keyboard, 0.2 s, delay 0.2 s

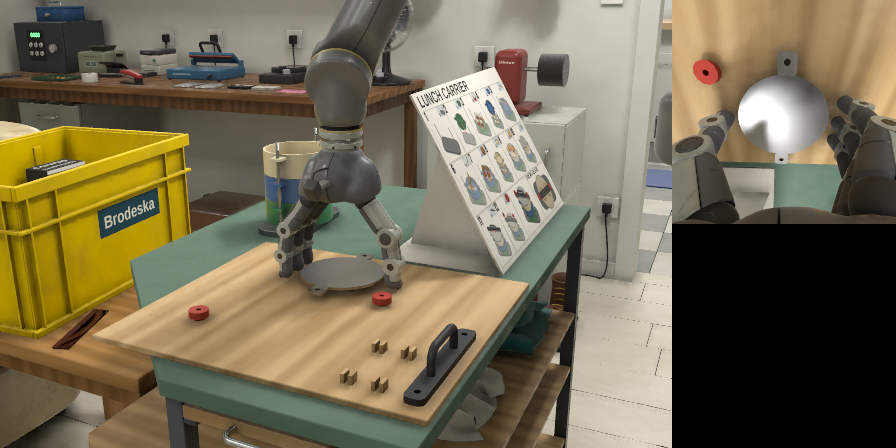R 1 385 1027, -1 100 1, -88 -1 47, 135, tips 0 -81 176, 30 78 178, 0 77 178, -30 78 178. Base. Camera 415, -1 30 95, 100 2 0

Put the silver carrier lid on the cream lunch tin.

> x26 thumb 0 1 0 index 0 -1 1 middle 0 -1 0 ring 0 -1 1
